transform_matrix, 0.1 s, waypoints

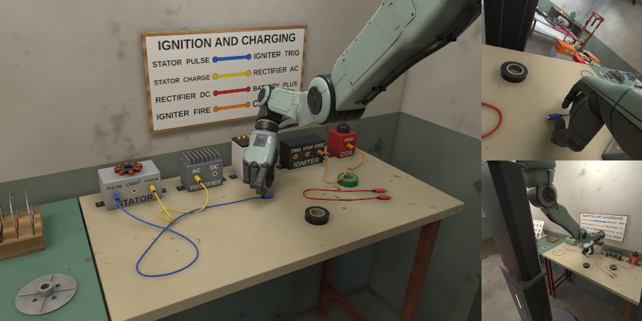R 580 -37 24, -6 0 -100, -61 79 4, 14, tips 22 33 129, 23 80 131, 8 53 89, -13 48 80. Base. Camera -225 502 562, 79 -45 -42, -49 -87 1
matrix: -0.790 -0.610 -0.064 0.580 -0.611 0.792 -0.003 -0.037 0.053 0.036 -0.998 0.024; gripper: 0.014; thumb: 0.022 0.033 0.129; index: 0.023 0.080 0.131; middle: 0.008 0.053 0.089; ring: -0.013 0.048 0.080
base: 0.000 0.000 0.000

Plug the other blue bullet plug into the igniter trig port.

matrix: -0.735 -0.675 -0.063 0.574 -0.676 0.736 -0.008 -0.038 0.052 0.037 -0.998 0.004; index: 0.024 0.080 0.130; middle: 0.008 0.052 0.088; ring: -0.013 0.048 0.079
base: 0.000 0.000 0.001
